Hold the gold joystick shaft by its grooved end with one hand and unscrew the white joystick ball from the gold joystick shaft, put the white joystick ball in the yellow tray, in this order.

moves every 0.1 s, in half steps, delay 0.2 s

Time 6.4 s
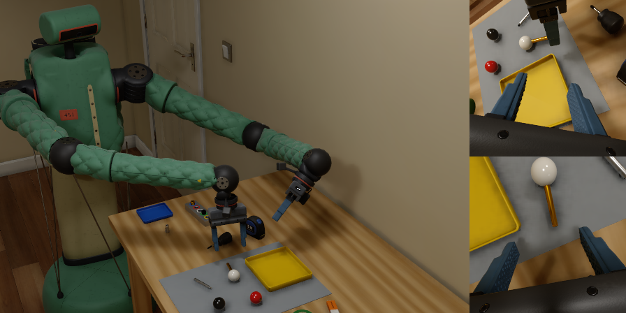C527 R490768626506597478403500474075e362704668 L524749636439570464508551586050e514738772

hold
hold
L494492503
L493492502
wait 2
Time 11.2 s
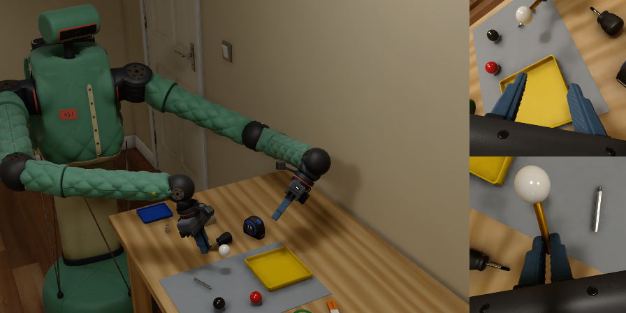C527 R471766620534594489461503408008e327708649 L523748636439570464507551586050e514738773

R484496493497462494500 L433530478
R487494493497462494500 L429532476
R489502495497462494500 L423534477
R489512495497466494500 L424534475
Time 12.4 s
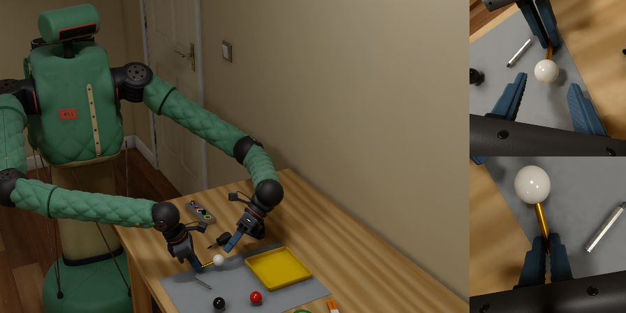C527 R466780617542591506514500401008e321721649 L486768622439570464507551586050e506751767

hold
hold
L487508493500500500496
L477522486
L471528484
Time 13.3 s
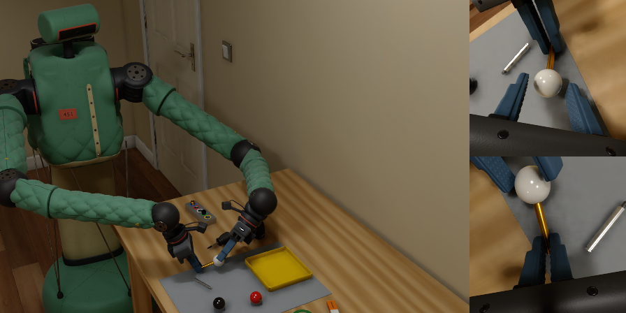C527 R466780617542590506514500401008e321722649 L481774619439570464507551586046e503754764

R497498503
hold
hold
L499496501500500497460
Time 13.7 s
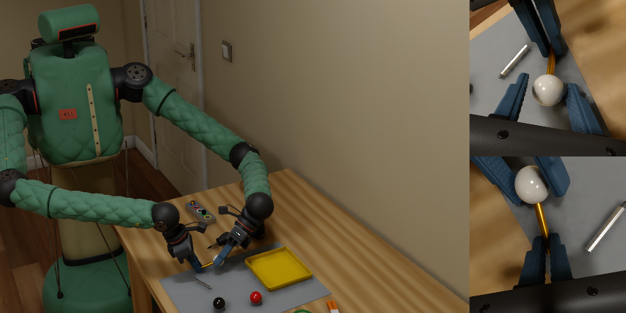C527 R466780617542590506514500401008e321722649 L479776618439570464507551586046e502755763

L499496501500500497460
L497496500500500500460
L497496500500500500460
hold
hold
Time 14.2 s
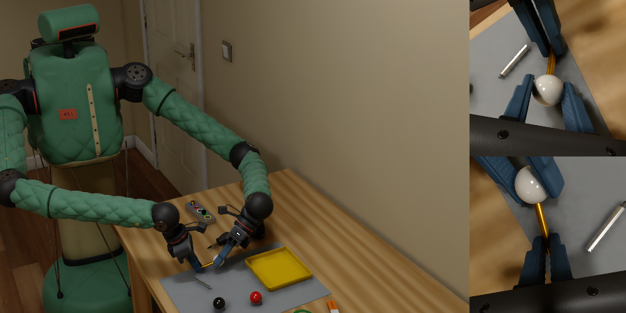C527 R466780617542591506514500401008e321722649 L479776618439571464508551586034e502755763

hold
hold
hold
hold
R499498501500498500510
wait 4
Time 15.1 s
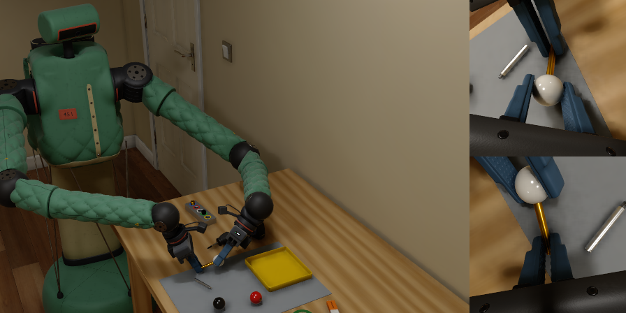C527 R466780617542591506514500401017e321722649 L479776617439571464508551586033e502755763

hold
R493492502497500500500
R487480499493502499500
R483478498486506498500
R483486495479510496500
R486496498476510496500
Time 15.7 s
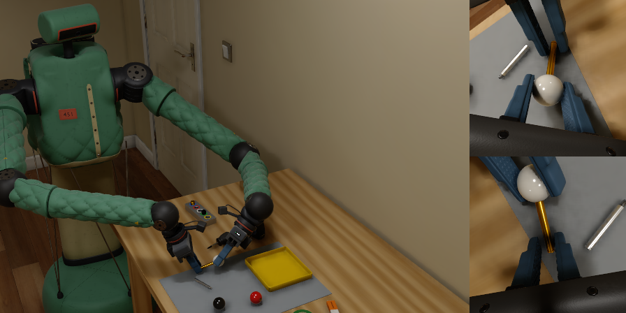C527 R465779617542591504514498401018e319721648 L479776617439571464508551586033e502755763

R489498497479510496500
R492498500486506498500 L499496501
R496496502493502499500
hold
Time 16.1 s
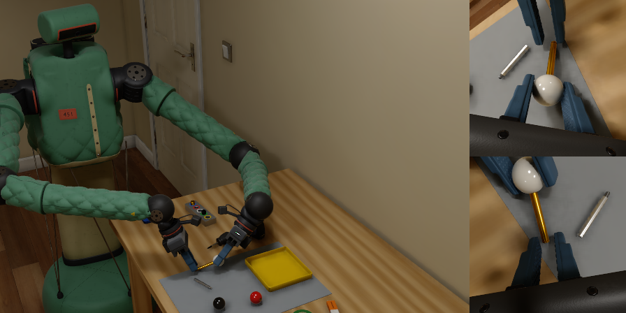C527 R462778616544589487507482402018e313717646 L479776617439571464508551586033e502755763

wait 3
R496494502
R494494503
hold
hold
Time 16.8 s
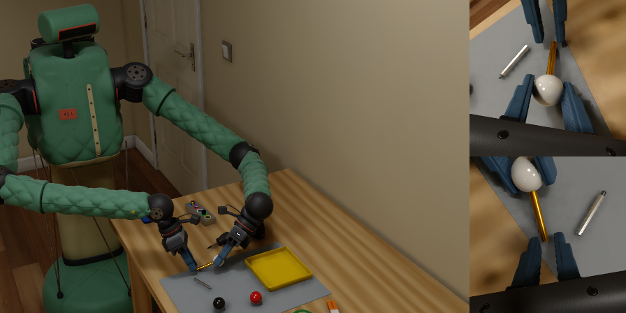C527 R462778616544588484506479402018e313717646 L479776617439571464508551586033e502755763

R497496500500502500482
hold
hold
hold
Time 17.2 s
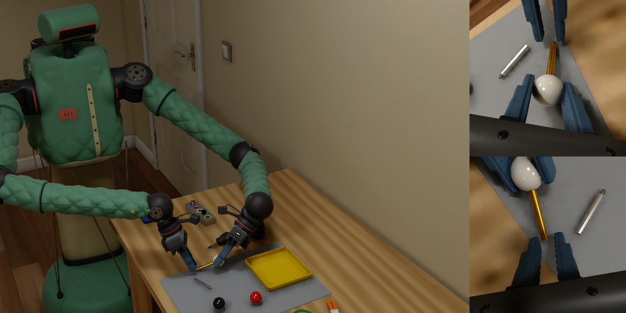C527 R462778616544588484505479402010e312717646 L479776617439571464508551586033e502755763

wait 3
R501502501
R504510501
R504514501e523512508
R502516504
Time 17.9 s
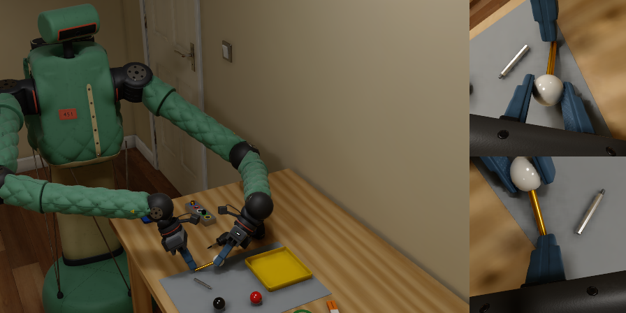C527 R462778616544588484505479402000e313717646 L479776617439571464508551586033e502755763

R504522504
R504530507
R504532507
hold
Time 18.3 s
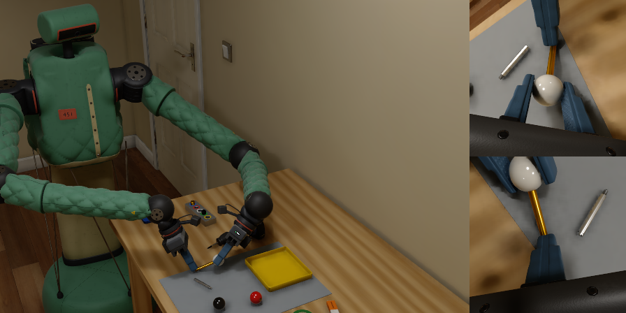C527 R462779616545588483505479402000e313717646 L479775618440571464508551586033e502755763

hold
R506536508
R506540511 L497498500503498500500
R507542513 L497498500514492502500
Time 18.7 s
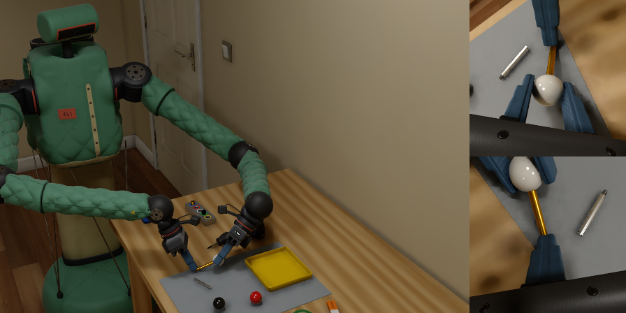C527 R462779616545587482504478403000e313717646 L479776618439571464508551586033e502755762

R507544513 L499500501528488505500
L499500501537486505500
L497498500538484506500
L499498501537484505500
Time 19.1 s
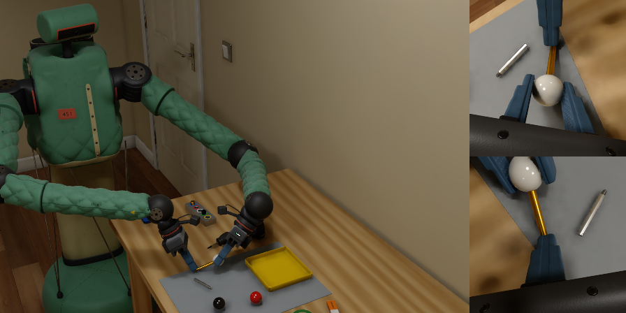C527 R462779616545587482504478403000e313718646 L479776618439573468504542590033e501753760

L497498503537484505500
L499498501537484505500
L499498501537486505500
L499498501537486505500
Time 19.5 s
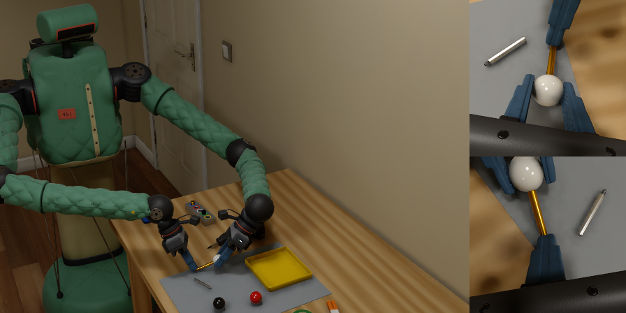C527 R462779616546587481503477403000e314718646 L479776618439577482493517598033e500748753

L499498501538486503500
R507544513 L499496501537486502500
L499496501535486503500
L497496503534484505500
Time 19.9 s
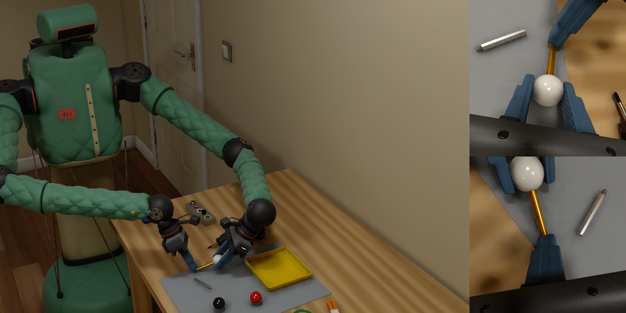C527 R462779616546587482503478403000e314718646 L479776619437578497482489598033e496744745

L499496501537484505500
L499496501537486505500
R507542513 L497496500534486505500
R506534511 L497496500520490502500
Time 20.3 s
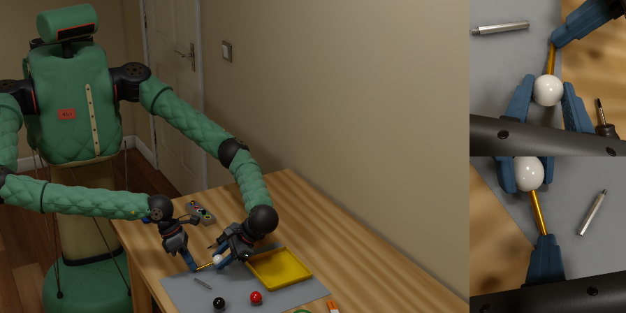C527 R462779616546587482503478403000e313718646 L479776619434575511473463589033e492740738

R504524507
R503512506 L499498501
R501502501
R500494500
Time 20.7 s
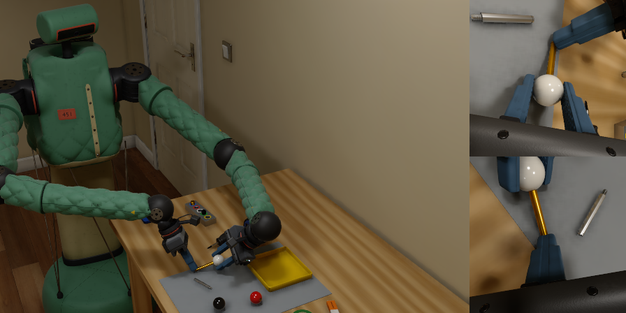C527 R462779616545587482504478402000e314718646 L479776619432570519469449580033e488738733

R499486499500498500500
R496484502
hold
hold
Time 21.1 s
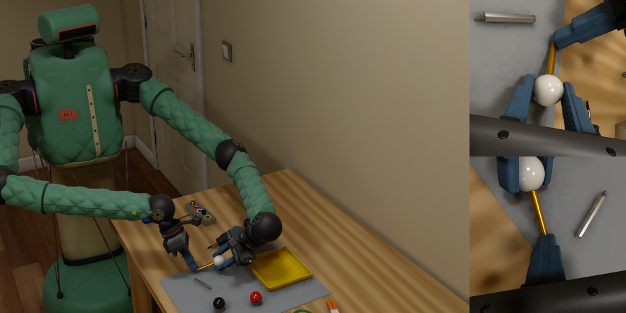C527 R463779615544588484505479402000e314717646 L479776619431570518469449580033e489739734

hold
hold
R494484503500500500540 L499484501
R492468506503500500540e507492501 L499470501e489472476
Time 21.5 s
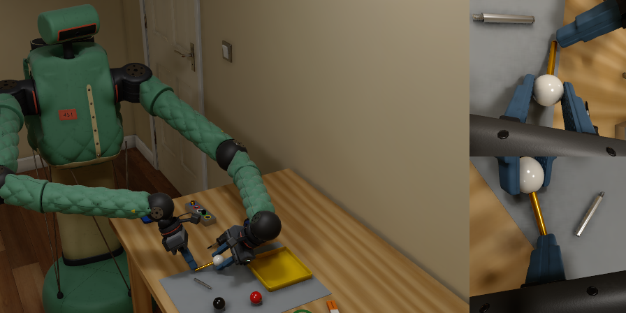C527 R462778615544588483505479402000e313716646 L479776619432571518469449580033e490739734

R492454506513504495540 L503460503500498503500e492468482
R496452504527508492530 L507458504497494506500
R504452498534508491500 L510456504496492507500
R510450495534508491500 L511452503499492507500
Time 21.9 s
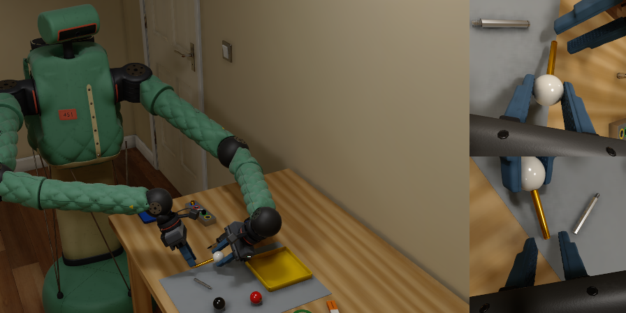C527 R462772616545588486504483402038e311714645 L479771619431570518468449580033e491735735

R510446495534508491500 L511448503499492507500
R508440494534510491500 L510444504499492507500
R508438494532510489500e533510509 L509442505496492507500
R510438495532508489500e534508510 L510440504496494507500
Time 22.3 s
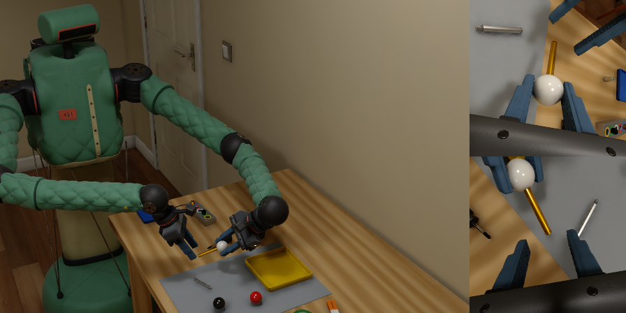C527 R463762615550586505497507400047e312716646 L482762619427567512466449579033e494733737

R510436495532508489500e540506510 L511438503499494507500
R511436497534508491500 L509436503499492507500
R510432495534510491500 L510432504497492506500
R510432496534510491500 L511434505496492507500
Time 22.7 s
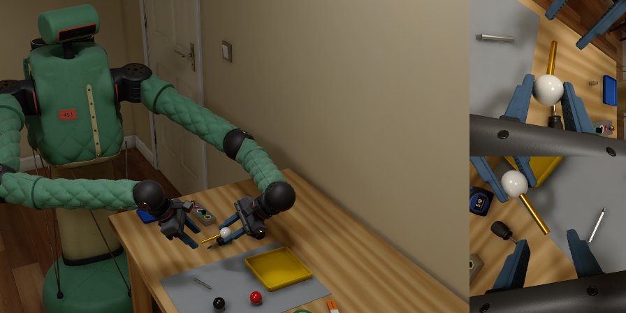C527 R466749614557579522492532405047e315716646 L485750620423563507465448578033e497730739

R510432495532510489500 L510434504497492509500
R511434497532508489500 L511434503499492507500
R510434495532508489500e544498514 L510432501497492506500
R510434498534508491500e546496516 L509434503497492506500
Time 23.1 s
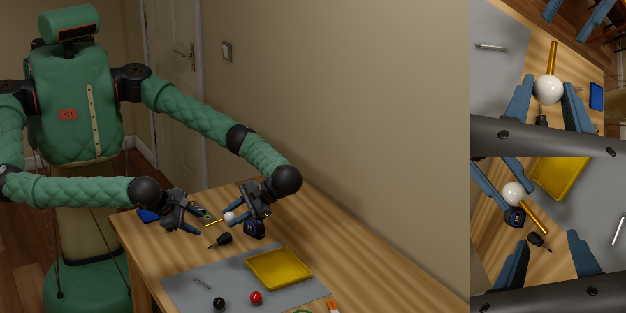C527 R469735612564568536489555417047e320716648 L488736620420559501463448577033e499726741

R510432498535510489500e544498514 L510434504497492509500
R510436498532510489500 L510436504497494509500
R510436495532510489500 L510436504497494506500
R511436497535508489500 L509436503497492506500
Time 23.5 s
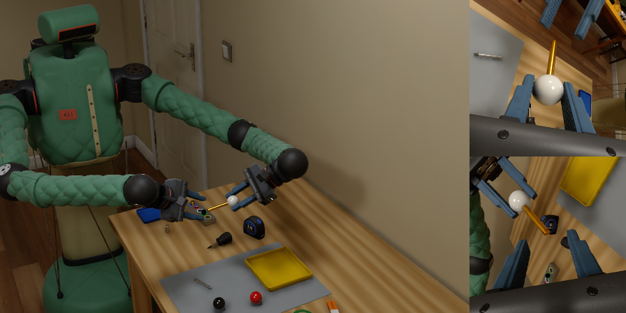C527 R472722611571553547489574434047e324715649 L490723620417555496461447576033e501722742

R511442500534508491500 L510440504497492506500
R511442500534510491500 L513442504497492509500
R511444500532510489500 L510444504497492509500
R511448500532510489500e537504516 L509448503497492506500
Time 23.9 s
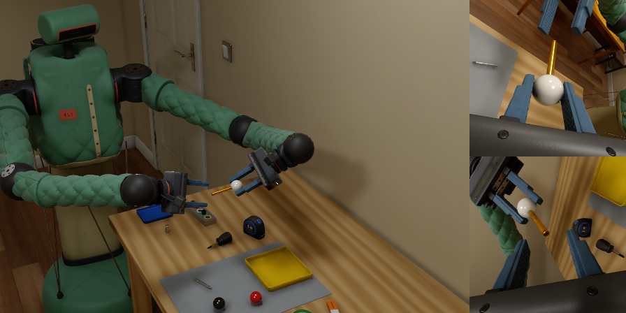C527 R474709610577535553490589455047e328716650 L493710621415551490459447574033e502718742

R511452500534510488500e537504513 L509454503497492506500
R511456500535508489500 L510456504497492506500
R511462500534508491500 L510462504497492506500
R510466501531508491500 L509466503496494507500
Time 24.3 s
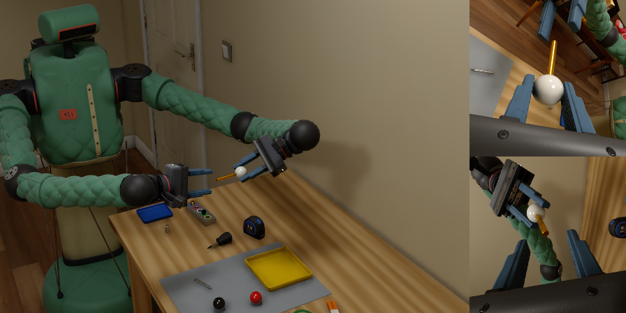C527 R478699610583516554495598479047e330718652 L496700621413547484458446573033e503714743

R504478501518506492500 L503478503497496506500
R500490503
hold
L497496503
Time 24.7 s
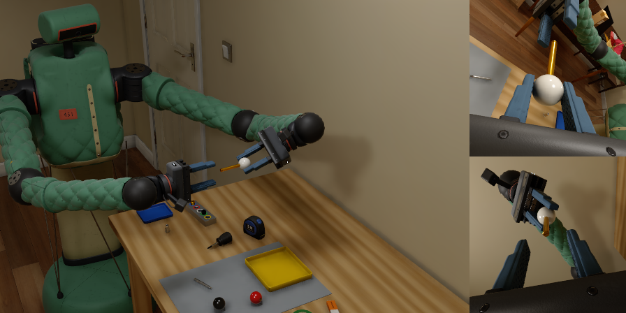C527 R480693609586501551500600500047e332723653 L499694621412542479457446572033e504713745

hold
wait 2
R510496510500500500478
R522494515
R527494521499498501500
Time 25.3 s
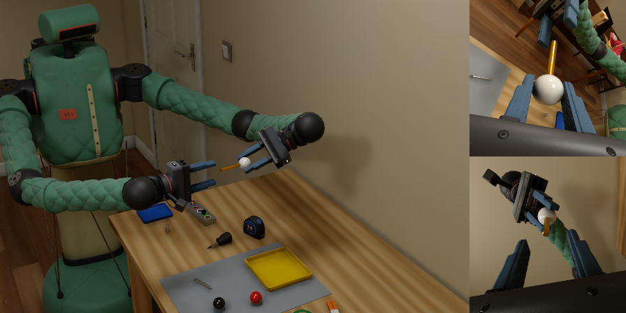C527 R480693610586500551500600500047e332723653 L499694621412542479457446572033e504714745

R522494518
R519496515
R513496512
R504494507
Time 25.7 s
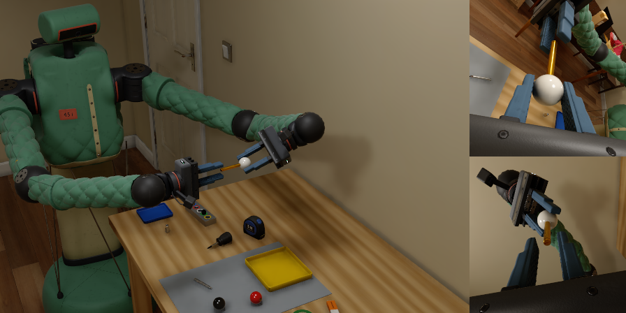C527 R486692613585501552499600499025e337721655 L499694621412542479457446572033e504713745

hold
hold
hold
R497496503500500500476
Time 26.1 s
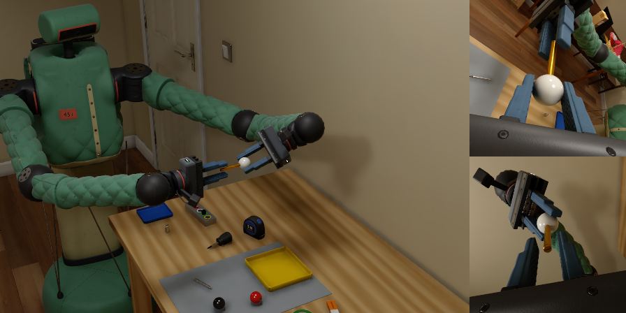C527 R488692614585501552499600499025e339721656 L499694621412542479457446572033e504713745

hold
hold
hold
hold
hold
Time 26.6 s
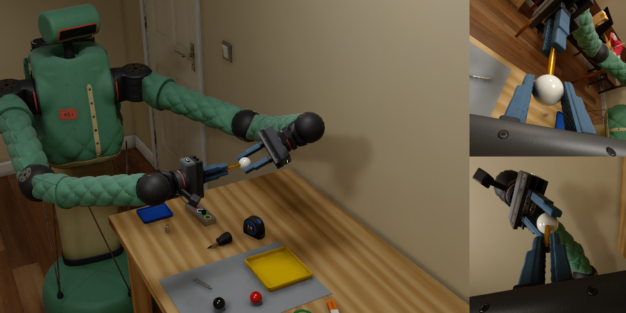C527 R489692614585501552499600499008e339721656 L499694621412542479457446572033e504714745

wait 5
R493494502
hold
hold
hold
L499496501501500499514
hold
hold
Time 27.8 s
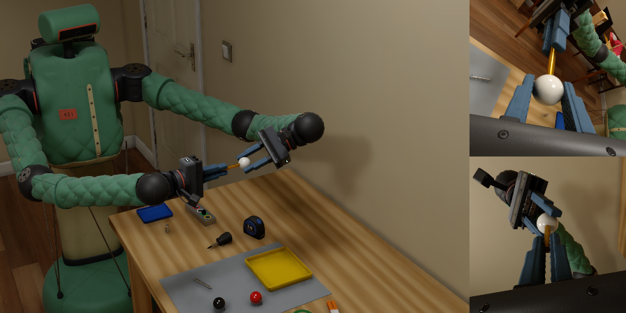C527 R488692614586501552499600499008e339721656 L499694621412542479457446572033e504714745

hold
R497496503 L496496502496496504500
L494494500491488516500
R497496503513500510500 L497494500485482524500
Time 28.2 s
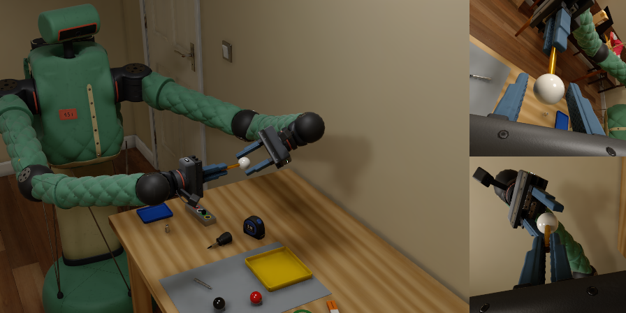C527 R488692614585501552499600499008e338721656 L499694621412543480457445572047e504713744

R497496503540500524500e521476507 L499494501482478527500
R496494502559502534500 L497494500484478529500
R494494500563502538500 L497494500484480529500
R493494502565500539500 L496492499484480529500
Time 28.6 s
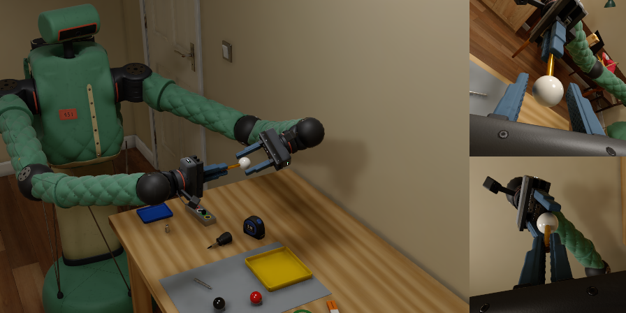C527 R489692614585502552491599512008e338719655 L499693621410527466457446572047e507723751

R494496503568500539500 L496494499482480527500
R496498502565502539500e529494513 L499494501466486509500
R497496503565502539500 L499496501437492479500
R497496503566502538500 L496494502415498456500
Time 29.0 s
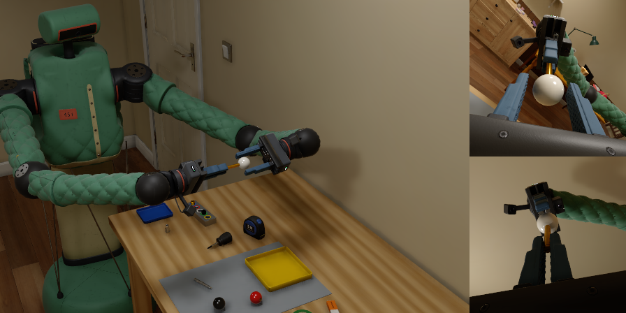C527 R488692614585501552465575555008e337717654 L498693620413505451457446572047e508737759

R496496502566502538500e534498513 L494496500408500446500
R496496502563500538500 L496496502411498446500
R497496503565500539500 L497496503408498446500
R496494504565502539500 L497496503408500446500
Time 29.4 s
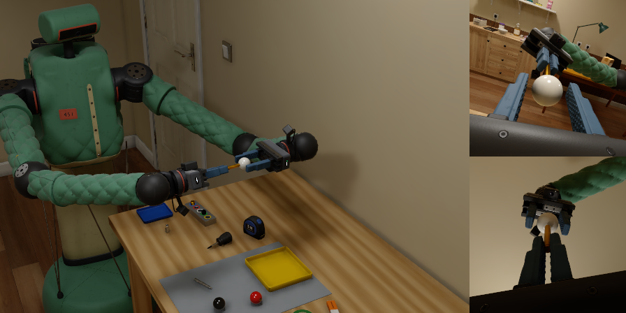C527 R488692614586501552450529582008e337718654 L499692620415499448448502585047e504744757

R494494503565502539500e529496513 L496496502409498444500
R496494502566502538500 L496496502411498446500
R497496503566502538500 L499496501409498444500
R496496502565502539500 L497496500409500444500
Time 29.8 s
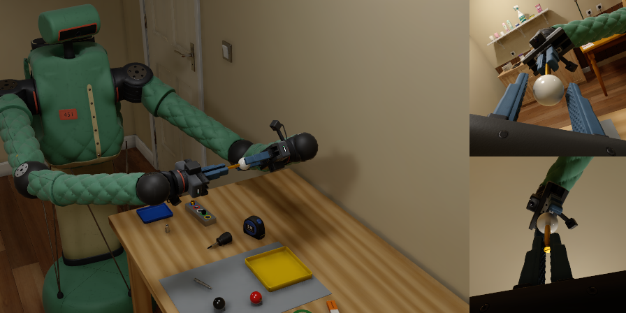C527 R488692614585502552450474583008e337717654 L499693620415499448463572558047e500749754

R496494502565500539500e521476509 L496496502409500444500
R496494502552500530500 L496496502430500458500
L496496502463500478500
R496496502506500503500
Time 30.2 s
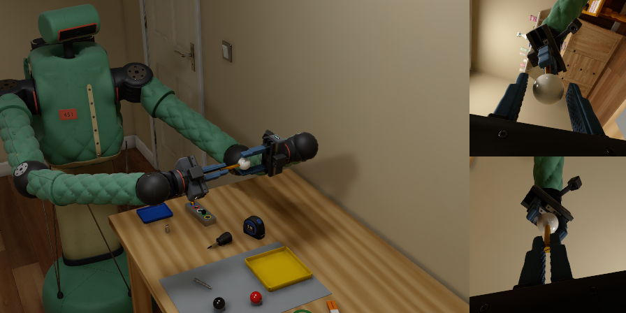C527 R488692614585502552466426558008e336716654 L499692620415499448500600498047e496752750

hold
hold
L496496502500500500460
R496496502493500496500 L496496502507500504460
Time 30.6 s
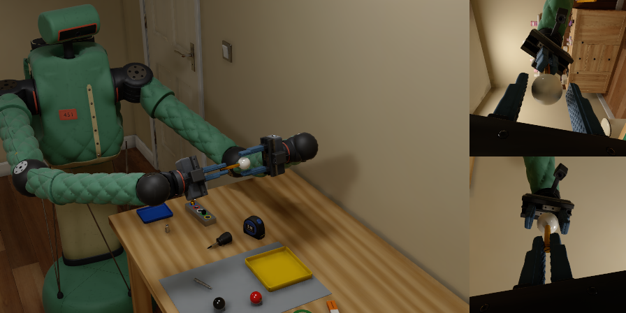C527 R488692614585501552471418549008e336715654 L499692620414498448509598482047e495752749

R496496504460500476500 L496496502540500524460
R496496504425500454500e532508516 L496496502576500545500
R499496504407498444500 L497494503593502556500
R499494504404498442500 L497494503595502557500
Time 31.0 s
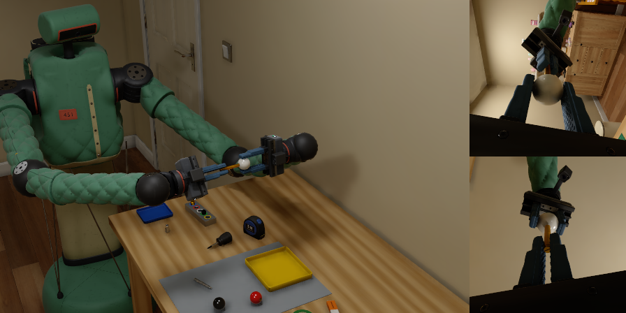C527 R488692614585501552466426558008e336716654 L499692620415498448502600493033e495752749

R497496503404498442500 L497496503596502555500
R497496503402498440500e539506520 L496496502598502557500
R496494502404498442500 L496496502598502557500
R496496504404498442500 L496496502598502557500
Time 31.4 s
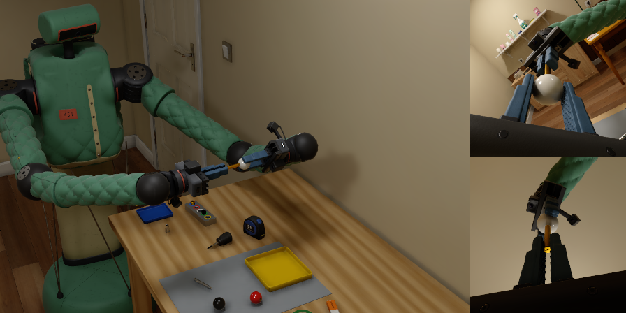C527 R488692614585502552448499585008e339720656 L499692620415498448464573558033e500748754

R496496504404498442500e534502519 L496496502598502557500
R499496504407498442500 L497496503595502557500
R497494503404498442500 L496494502595500557500
R497496503404498442500e539496517 L497496503596502555500
